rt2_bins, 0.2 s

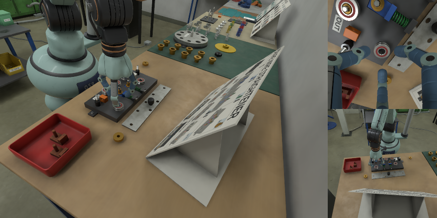R 368 -173 71, -1 1 -100, 100 1 -1, 45, tips 0 -31 147, 27 15 146, -27 16 146. Base. Camera 650 -495 423, -26 68 -68, 88 45 12

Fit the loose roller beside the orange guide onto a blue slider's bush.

0 129 126 125 128 128 128 173 128 128 128 128 128 128 128 128 128 128 128 128
